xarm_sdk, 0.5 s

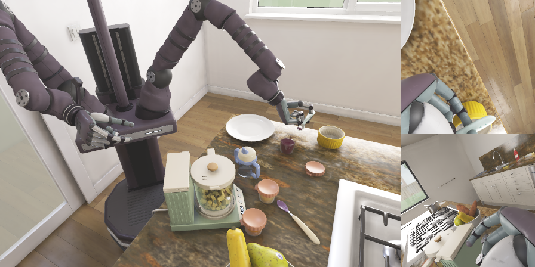R 531 39 225, 14 90 -41, 99 -11 9, 47, tips 15 -2 140, 15 85 141, 7 35 80, -9 32 70, -22 32 63. L 493 709 89, 56 83 -9, 1 10 100, 0, tips 18 -32 121, 17 -49 124, 7 -37 65, -10 -37 57, -23 -35 52. Camera 1159 102 627, -79 19 -59, 28 96 -7
right.set_servo_cartesian([531.3, 39.5, 224.5, 167.6, -65.0, 94.7])
right.set_gripper_position(349)
right.move_thumb(15.2, -1.8, 139.7)
right.move_index(15.0, 85.4, 140.6)
right.move_middle(6.6, 34.7, 79.5)
right.move_ring(-9.0, 31.9, 70.3)
right.move_little(-22.4, 31.8, 62.6)
left.set_servo_cartesian([492.6, 709.0, 89.2, 95.0, 2.7, 146.4])
left.set_gripper_position(0)
left.move_thumb(18.2, -31.9, 121.2)
left.move_index(17.1, -49.3, 123.6)
left.move_middle(7.2, -37.3, 65.1)
left.move_ring(-9.7, -36.9, 57.3)
left.move_little(-23.2, -35.5, 51.9)

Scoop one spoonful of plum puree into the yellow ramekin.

right.set_servo_cartesian([531.3, 39.6, 224.5, 167.6, -64.9, 94.7])
right.set_gripper_position(351)
right.move_thumb(15.2, -1.7, 139.8)
right.move_index(15.1, 85.7, 140.7)
right.move_middle(6.6, 34.7, 79.6)
right.move_ring(-9.1, 32.3, 70.6)
right.move_little(-22.3, 32.1, 62.5)
left.set_servo_cartesian([497.7, 790.1, 85.3, 95.0, 2.8, 147.5])
left.move_thumb(19.1, -37.6, 119.5)
left.move_index(18.2, -43.0, 120.0)
left.move_middle(7.2, -37.4, 65.1)
left.move_ring(-9.7, -36.5, 57.7)
left.move_little(-23.2, -35.5, 51.8)
